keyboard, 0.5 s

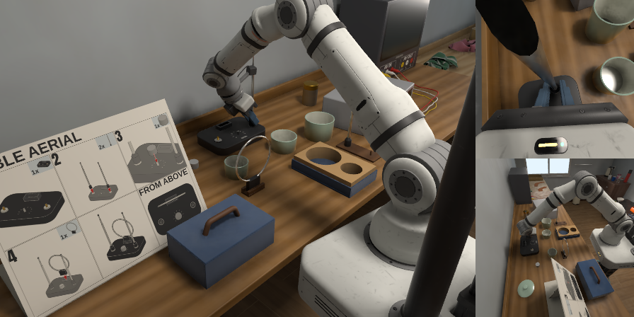R 45 600 1224, 46 82 35, 61 0 -80, 19. Camera 652, 0 52 85, 100 0 0

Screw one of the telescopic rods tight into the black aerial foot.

> e5 x19
